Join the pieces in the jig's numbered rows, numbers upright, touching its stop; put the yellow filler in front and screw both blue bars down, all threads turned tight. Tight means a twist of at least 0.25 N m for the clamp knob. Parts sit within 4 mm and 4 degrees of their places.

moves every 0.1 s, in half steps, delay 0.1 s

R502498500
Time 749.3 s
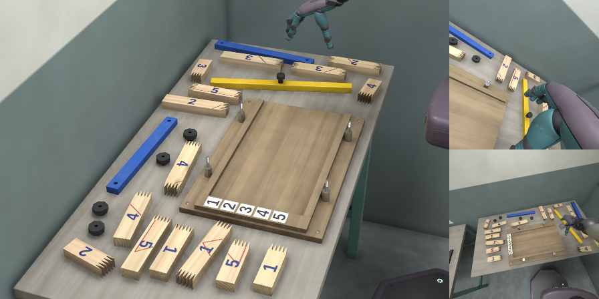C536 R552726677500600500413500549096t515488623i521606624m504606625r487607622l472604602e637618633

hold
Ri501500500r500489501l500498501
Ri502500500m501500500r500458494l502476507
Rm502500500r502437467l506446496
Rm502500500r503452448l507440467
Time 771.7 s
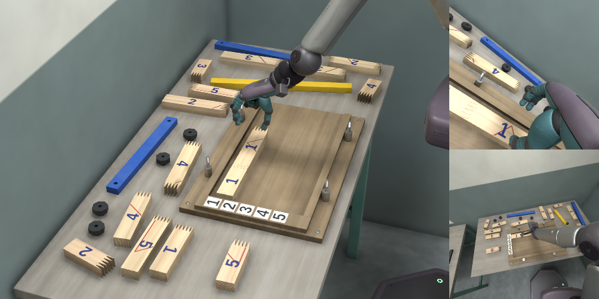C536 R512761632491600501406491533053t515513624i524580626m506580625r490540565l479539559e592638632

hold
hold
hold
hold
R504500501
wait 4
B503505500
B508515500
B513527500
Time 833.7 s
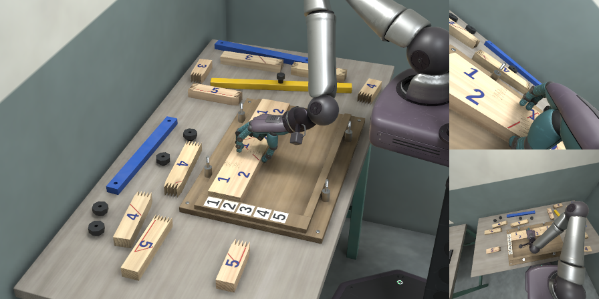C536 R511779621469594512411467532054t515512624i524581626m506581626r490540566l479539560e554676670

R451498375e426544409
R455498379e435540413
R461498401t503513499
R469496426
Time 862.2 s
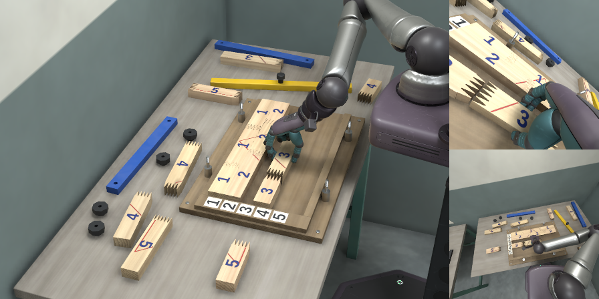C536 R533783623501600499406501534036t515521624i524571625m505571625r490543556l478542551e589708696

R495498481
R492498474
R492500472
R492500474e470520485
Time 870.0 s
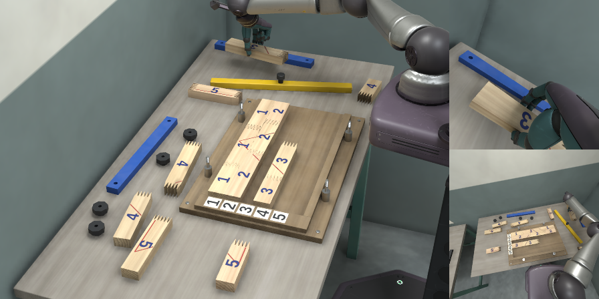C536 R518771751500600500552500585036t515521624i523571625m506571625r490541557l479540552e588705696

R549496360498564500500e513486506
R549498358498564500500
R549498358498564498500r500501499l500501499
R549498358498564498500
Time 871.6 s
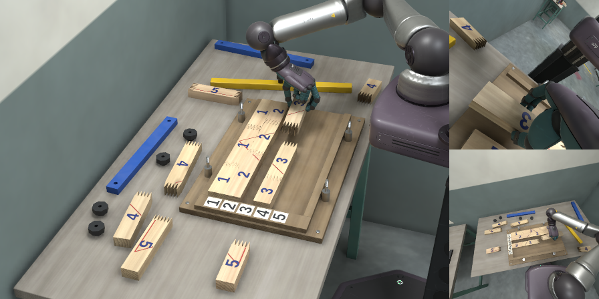C536 R547772668500600501595501470035t515521624i523571625m506571625r490542556l478542551e601707700

R504552487498506500500
R503536494
hold
hold
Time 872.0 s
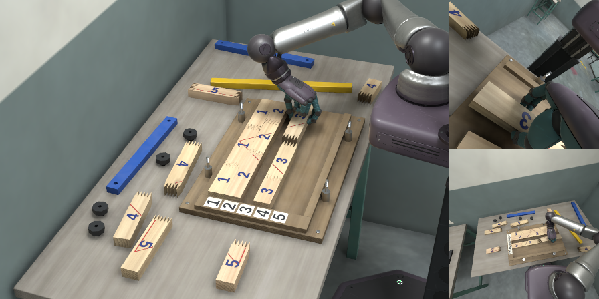C536 R548780666500600500594500466035t515521624i523571625m506571625r490542556l478542551e601711699

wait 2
R504504499496500501500e500496500
R507508497494498501500e502492500
R507508495e502482502
R504506490e494480501
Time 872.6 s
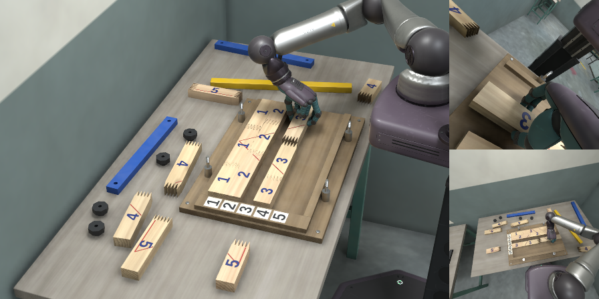C536 R548782665500600499594500466035t515521624i523571625m506571625r490542556l478542551e602711699

R500502488e488476500
R498500486t503540484i499479494m499480493r500501500e486474500
R495498479e478476496
R492498474e474476496
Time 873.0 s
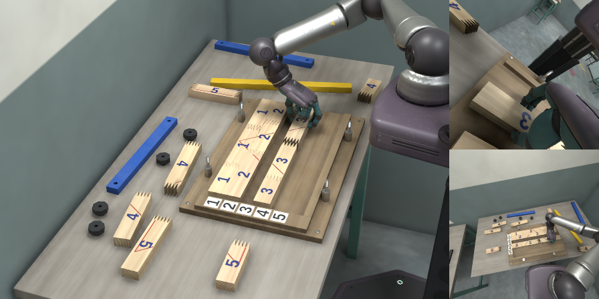C536 R548782664500600497594499467035t515521624i523571625m506571625r490542556l478542551e600708699

R490498472e476476496
R492500474e476478496
Re484484497
R500500490
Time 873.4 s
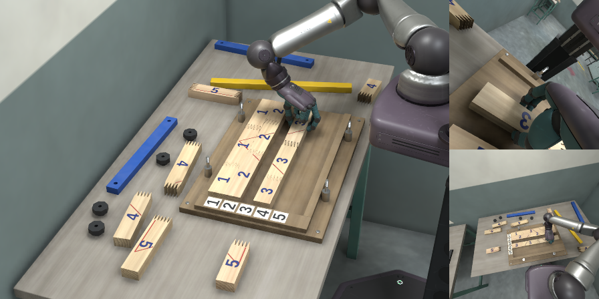C536 R547782660500600497594499467035t515521624i524571625m506572625r490543556l478542551e596704699

hold
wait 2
R499500494t501521495i499489498m500490497
Rt499500500i500499500m500499500
Rt500498500i500502500m500502500
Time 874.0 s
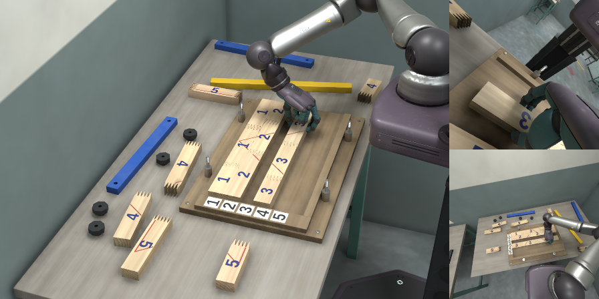C536 R547782659500600497594499466036t516521624i524571625m506571625r490543556l478542551e595703699

Rt499497500i500504500m499504500
R500500498t499491500i500510500m500510500r500499502l500499501
R502496500i499508500m500508500r500500504l501497503
R502486502t500497500i499504500m500504500r500499504l501498505e502484500
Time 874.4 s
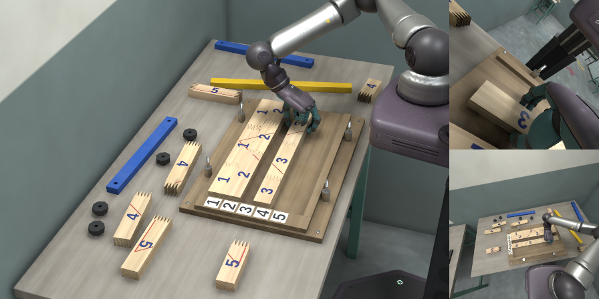C536 R546783659500600497594499467047t516515625i525577626m506577626r490543557l478541551e595703698

R502472500t500501500r500497504e496464497
R502448500t500502500i500499500m500499500r500498504l500500502e497436495
R502428498t500502500r500498503l500501503e505432497
R502410498r500500502l500500504e505422493
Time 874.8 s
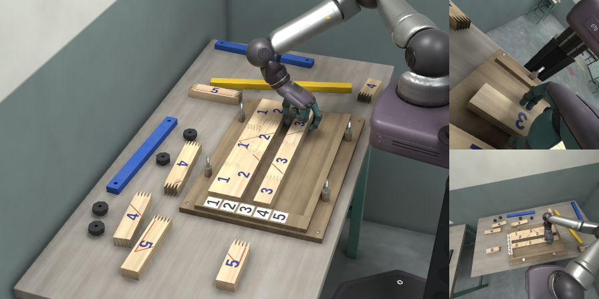C536 R546779659500600498594499467054t515512625i524581626m506581626r490540562l479539556e595698698

R502408498r500500502l500500502e506414489
R502422498l500500501e502422486
R502442498r500500502
R502466498l501500501
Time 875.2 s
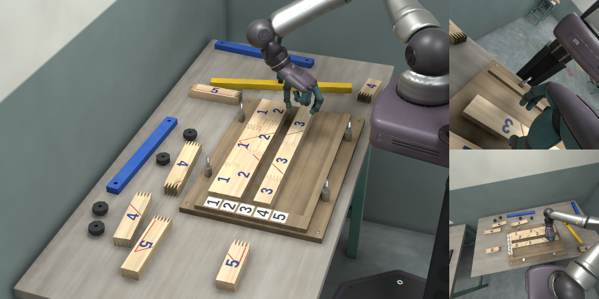C536 R547765659500600498594499467052t515513625i524580626m506581626r490540565l478539559e596685697

hold
hold
hold
hold
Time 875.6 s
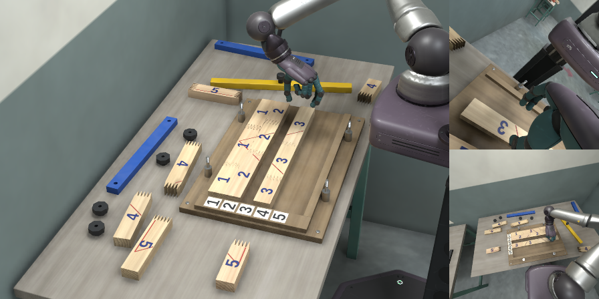C536 R547761659500600497594499467052t515513625i524580626m506581626r490540566l479539560e596681696

hold
R500500500
hold
R502500500
R502500500
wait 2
B500501500
B495506500
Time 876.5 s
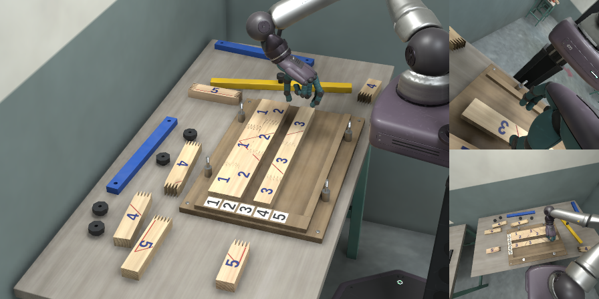C536 R547761659500600497594499467052t515513625i524580626m506581626r490540566l479539560e596681696

B487515500
B478526499
B470536499
B463544499
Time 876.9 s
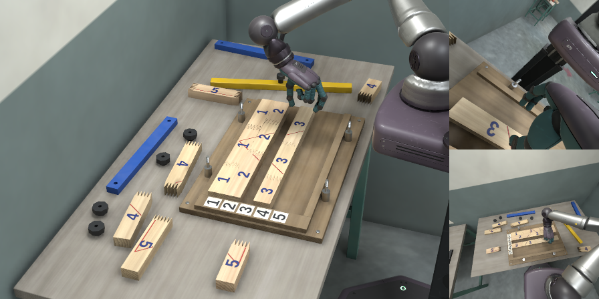C536 R549761651500600497594499466052t515513625i524580626m506580626r490540566l479539560e598681689

B459549500
B457551499
B458549499
B462545499
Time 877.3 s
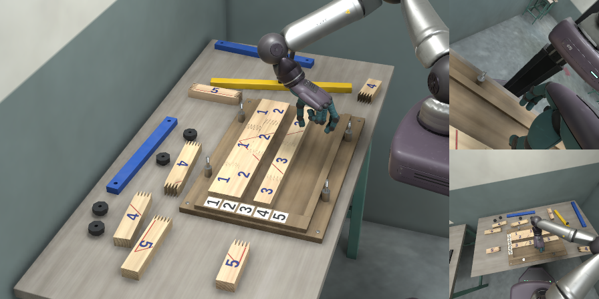C536 R553761624500600497594499466052t515513625i524580626m506580626r490540566l479539560e603681665

B467539500
B474532500
B482522499
B492510499
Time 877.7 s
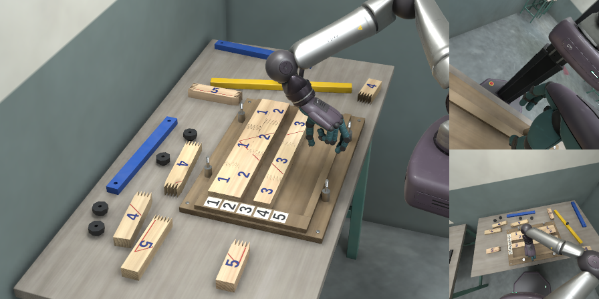C536 R557761604500600498594499466052t515513625i524580626m506580626r490540566l479539560e606681643

hold
hold
hold
hold
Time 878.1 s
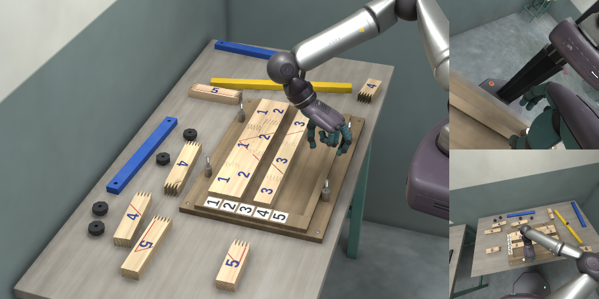C536 R557761604500600497594499466052t515513625i524580626m506580626r490540566l479539560e607681640

hold
hold
hold
R500500514502500502500
R495498532503500507500
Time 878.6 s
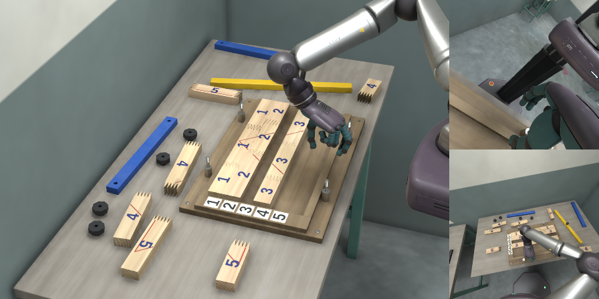C536 R557761604500600497594499466052t515513625i524580626m506580626r490540566l479539560e607681640

R489498565506500511500
R483498592507500517500
R479500616509500522500
R477500630510500524500
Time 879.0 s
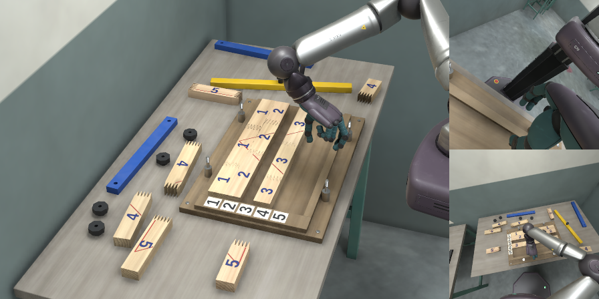C536 R555761612495600500594505466052t515513625i524580626m506580626r490540566l479539560e610680640

R476500638512500524500e539504506
R475500640512500524500e538508506
R476504638512500524500e529516507
R477512632512502524500
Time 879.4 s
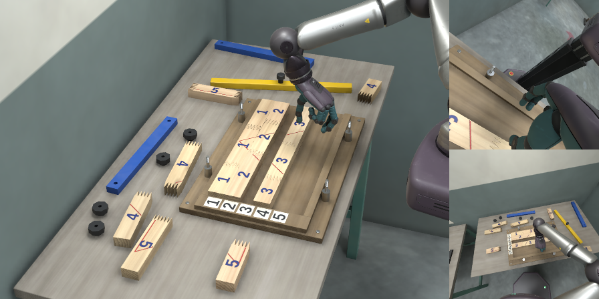C536 R550761636480598506592521467052t515513625i524580626m506580626r490540566l479539560e618681642

R480536612511502522500
R484562587509500518500
R492582551
R494586525
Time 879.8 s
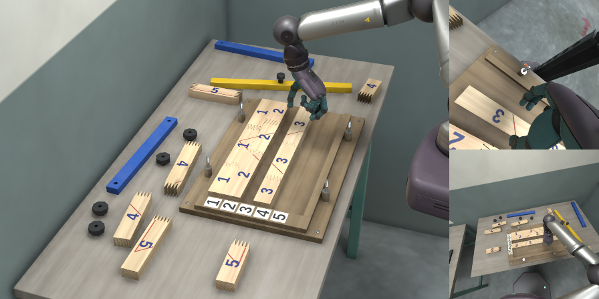C536 R546766653470595510589532467052t515513625i524580626m506580626r490540566l479539560e620685643

R491568509
R483546505
R470522509
R460510512
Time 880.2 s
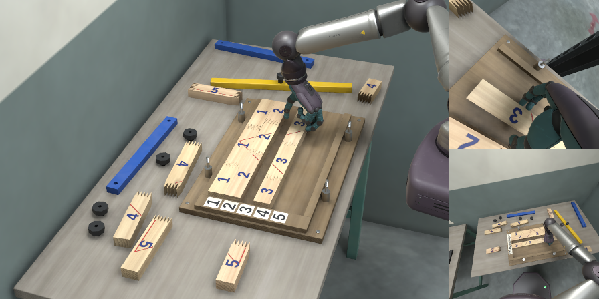C536 R545778657468594511589534468052t515513625i524581626m506581626r490540566l479539560e617691644

R454502509
R454500495
R457498465
R460498433
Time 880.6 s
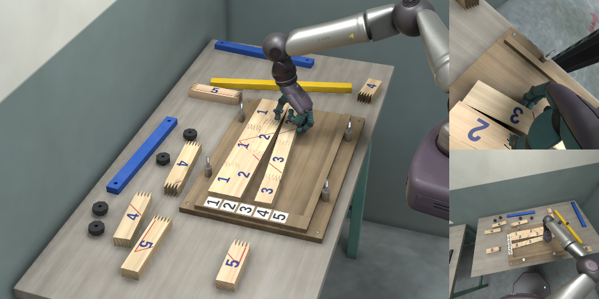C536 R538779659468594511589534468053t515513625i524581626m506582626r490540566l479539560e610694643

R457498404m500495499e471502493
R454498385i499495500m500493499e465504492
R449498376i499494500m499492499
R448498372i499492500m499491499
